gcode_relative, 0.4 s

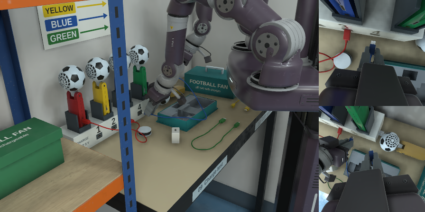R 350 -198 165, 50 1 -86, 0 -100 0, 11. L 432 -94 50, 42 -25 -87, -51 -86 0, 15. Base. Camera 278 977 553, 10 -91 -41, -99 -10 -2

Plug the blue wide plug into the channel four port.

T1 G91 G1 X0.5 Y0.0 Z0.0 A0.0 B0.0 C0.0 S0.0
T2 G91 G1 X5.1 Y-4.5 Z-5.7 A0.0 B0.0 C0.0 S0.0
